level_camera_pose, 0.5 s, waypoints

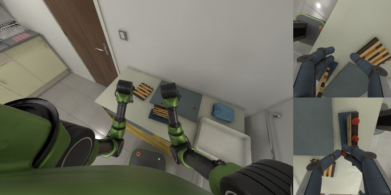R 135 613 365, 0 100 1, -35 1 -94, 3, tips 0 -10 145, 12 9 147, -12 11 147. L -122 645 413, 0 100 0, -5 0 100, 35, tips 0 27 145, 12 -25 146, -12 -25 147. Base. Camera 835, 0 84 54, 100 0 0
R534653341500600501465501406003t500500500i500500500m500500500 L470661353500600500495500600035t500500500i500500500m500500500 B500500500

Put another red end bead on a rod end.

R529654335500600500465500406000t500504499i500496499m500495498
